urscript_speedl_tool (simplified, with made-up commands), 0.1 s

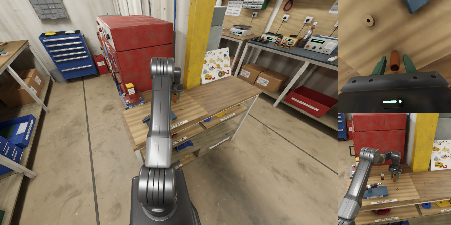R 49 618 829, 0 100 0, -100 0 0, 46. Camera 1524, 0 69 73, 100 0 0

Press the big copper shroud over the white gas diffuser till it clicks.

speedl(in_tool([0.000, 0.000, 0.000, 0.00, 0.00, 0.00]), a=5)
rq_move(242)
